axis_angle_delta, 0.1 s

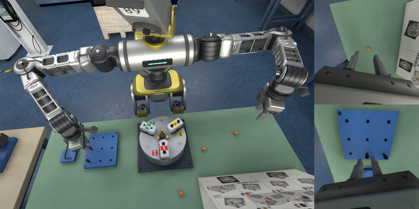R 303 -360 74, 0 0 -100, 97 24 0, 25. L 289 400 181, 0 0 -100, 93 -36 0, 42. Base. Camera 610 -21 757, -59 0 -81, 9 99 -6

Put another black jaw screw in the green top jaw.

right position: 0.0 0.0 -0.2
left position: 0.0 0.0 0.0; rotation: -0.27 -0.21 -0.94 0.1
base: 0.0 0.0 0.0
